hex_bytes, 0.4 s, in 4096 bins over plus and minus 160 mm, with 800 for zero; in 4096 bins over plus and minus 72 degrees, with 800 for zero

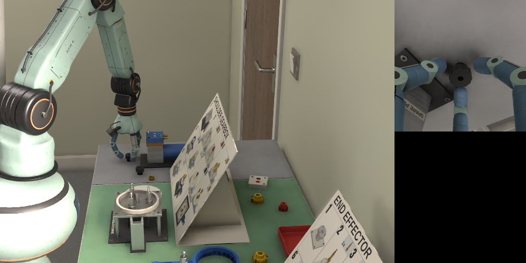R -225 854 1762, 0 100 1, -50 0 87, 37, tips 0 -27 147, 23 13 147, -23 14 146. Base. Camera 878, 0 40 92, 100 0 0

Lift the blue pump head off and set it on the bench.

8027FB71A7FD7F68008F280074180089E86380174D86180E800800800
